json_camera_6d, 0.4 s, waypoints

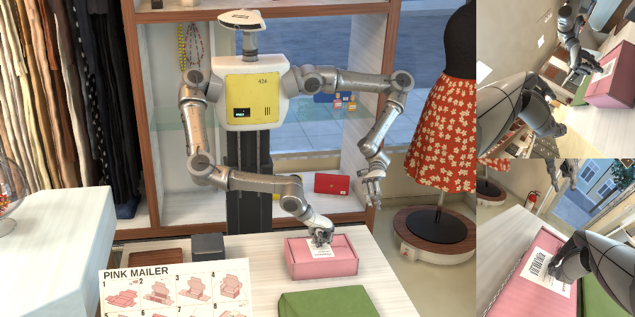R 293 306 1667, 3 89 45, 100 -4 0, 0, tips 18 44 133, 23 53 135, 7 47 73, -11 44 65. L 497 173 1716, 7 94 -33, 56 23 79, 39, tips 12 -13 134, 16 -89 135, 7 -47 80, -11 -43 72. Base. Camera 1118, -3 -89 -45
{"right": {"position": [0.293, 0.306, 1.667], "rotation": [-0.015, -0.447, 0.895, 0.999, -0.035, -0.001], "gripper": 0.000, "thumb": [0.018, 0.044, 0.133], "index": [0.023, 0.053, 0.135], "middle": [0.007, 0.047, 0.073], "ring": [-0.011, 0.044, 0.065]}, "left": {"position": [0.497, 0.173, 1.716], "rotation": [-0.823, 0.235, 0.516, 0.564, 0.235, 0.792], "gripper": 0.039, "thumb": [0.012, -0.013, 0.134], "index": [0.016, -0.089, 0.135], "middle": [0.007, -0.047, 0.080], "ring": [-0.011, -0.043, 0.072]}, "base": [0.000, 0.000, 0.000]}

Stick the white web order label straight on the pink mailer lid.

{"right": {"position": [0.294, 0.306, 1.656], "rotation": [-0.014, -0.447, 0.894, 0.999, -0.034, -0.002], "gripper": 0.000, "thumb": [0.026, 0.083, 0.110], "index": [0.025, 0.018, 0.113], "middle": [0.007, 0.048, 0.068], "ring": [-0.011, 0.045, 0.061]}, "left": {"position": [0.498, 0.175, 1.715], "rotation": [-0.824, 0.234, 0.516, 0.563, 0.235, 0.792], "gripper": 0.038, "thumb": [0.013, -0.013, 0.134], "index": [0.017, -0.088, 0.135], "middle": [0.007, -0.047, 0.080], "ring": [-0.011, -0.043, 0.072]}, "base": [0.000, 0.000, 0.000]}
